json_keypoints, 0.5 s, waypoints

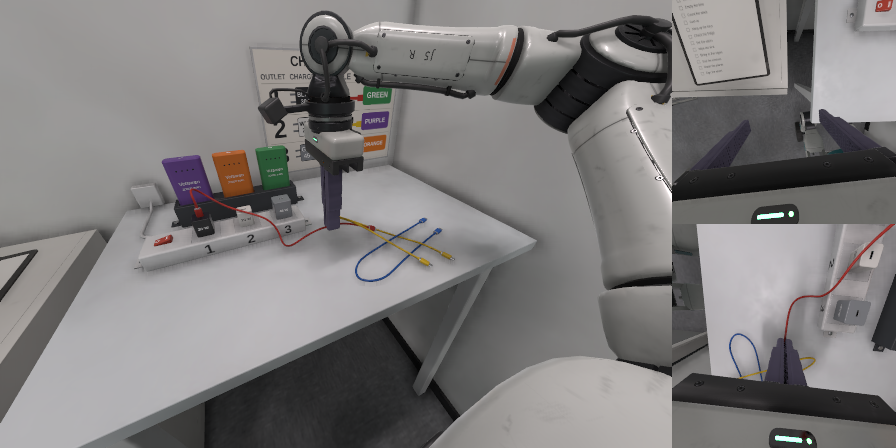R 450 -228 57, 0 0 -100, 99 -16 0, 3. L 401 280 135, 0 0 -100, 0 -100 0, 128. Base. Head -32 34. Camera 145 -47 290, 70 -44 -56, -53 -85 0
{"right": {"points": [449.6, -228.0, 176.8, 438.6, -226.6, 56.8, 460.9, -230.2, 56.8]}, "left": {"points": [400.4, 280.4, 254.7, 400.5, 206.4, 134.7, 400.5, 354.4, 134.7]}, "base": [0.0, 0.0, 0.000], "head": [-0.559, 0.594]}

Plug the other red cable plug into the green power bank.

{"right": {"points": [443.0, -185.0, 209.9, 433.6, -183.9, 89.9, 454.0, -185.7, 90.0]}, "left": {"points": [400.4, 280.5, 254.6, 400.5, 206.5, 134.7, 400.5, 354.5, 134.6]}}
